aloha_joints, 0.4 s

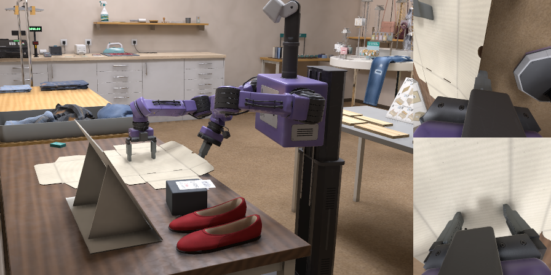R joints 69 21 118 62 -76 -120 -26, 624 -160 815, 0 0 -100, 98 19 0, 93. L joints 97 -4 73 104 -79 -103 65, 382 -98 820, 45 9 -89, -87 -16 -46, 0. Torso joints 667. Base. Camera 810 1801 1379, -22 -95 -24, -97 23 2
[1.693, -0.078, 1.277, 1.819, -1.378, -1.806, 1.133, 0.00, 1.202, 0.373, 2.053, 1.086, -1.321, -2.091, -0.446, 0.99, 0.667, 0.000, 0.000, 0.000]

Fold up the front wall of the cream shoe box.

[1.746, -0.003, 1.361, 1.765, -1.309, -1.838, 0.990, 0.00, 1.190, 0.375, 2.051, 1.084, -1.336, -2.075, -0.460, 1.00, 0.664, 0.000, 0.000, 0.000]
